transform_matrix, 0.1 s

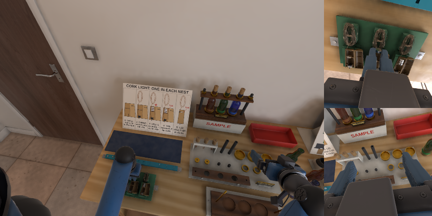R 453 -328 303, 82 0 -57, 0 -100 0, 94. L 367 207 60, 0 0 -100, 0 -100 0, 11. Base. Camera 109 14 866, 67 12 -73, 18 -98 0
right matrix: 0.574 -0.001 0.819 0.453 -0.001 -1.000 0.000 -0.328 0.819 -0.001 -0.574 0.303; gripper: 0.094
left matrix: 1.000 0.003 -0.003 0.367 0.003 -1.000 -0.005 0.207 -0.003 0.005 -1.000 0.060; gripper: 0.011
base: 0.000 0.000 0.000

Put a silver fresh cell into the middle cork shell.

right matrix: 0.574 -0.001 0.819 0.452 -0.001 -1.000 0.000 -0.328 0.819 -0.001 -0.574 0.303
left matrix: 1.000 0.004 -0.003 0.356 0.004 -1.000 -0.005 0.207 -0.003 0.005 -1.000 0.060; gripper: 0.010
